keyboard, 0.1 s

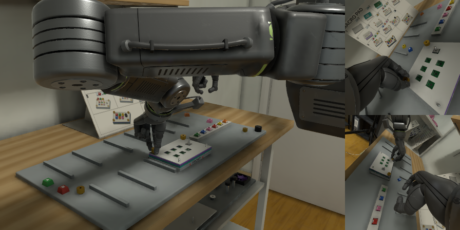R 104 222 928, 0 100 0, -84 0 -53, 11, tips 15 23 90, 14 56 91, 6 36 62, -8 34 55, -18 33 50. L -37 312 728, 0 100 0, 45 0 -89, 7, tips 13 -28 106, 22 -47 107, 7 -49 105, -8 -35 52, -19 -34 48. Base. Camera 361, 1 30 95, 100 -3 0

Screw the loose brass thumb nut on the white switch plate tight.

L> x7 thumb -2 4 1 index 2 -1 1 middle 0 -3 1
